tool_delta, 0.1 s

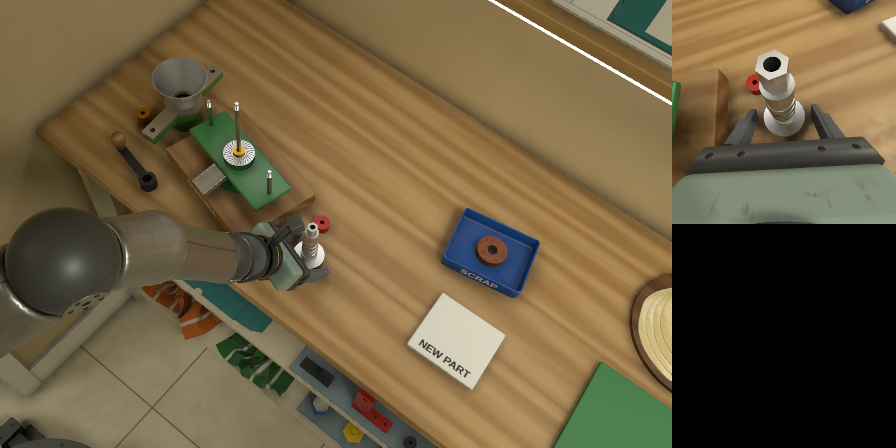R 51 1035 515, 58 71 40, 57 0 -82, 76. Base. Camera 1052, 8 87 49, 100 -10 0

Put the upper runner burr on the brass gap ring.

R500500500500500500460 B500500500
